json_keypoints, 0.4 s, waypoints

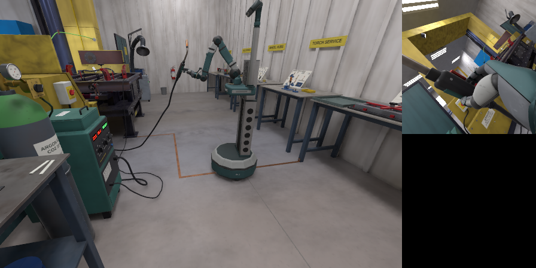R 600 -2 1194, 82 55 19, 50 -83 24, 35, tips 8 23 123, 20 71 125, 4 75 126. Base. Camera 414 1790 1296, 0 -91 -41, -100 1 0
{"arm": {"points": [502.2, -67.3, 1172.2, 586.7, 20.8, 1187.8, 613.9, -24.6, 1201.1], "thumb": [8.0, 23.4, 123.5], "index": [20.5, 70.6, 124.8], "middle": [4.0, 75.3, 125.9]}, "base": [0.0, 0.0, 0.000]}

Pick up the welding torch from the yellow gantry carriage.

{"arm": {"points": [500.3, -67.1, 1175.9, 588.3, 15.0, 1193.5, 608.0, -18.0, 1203.7], "thumb": [13.7, 51.3, 114.4], "index": [20.8, 53.2, 119.8], "middle": [4.4, 63.6, 122.5]}, "base": [-0.1, 0.0, 0.000]}
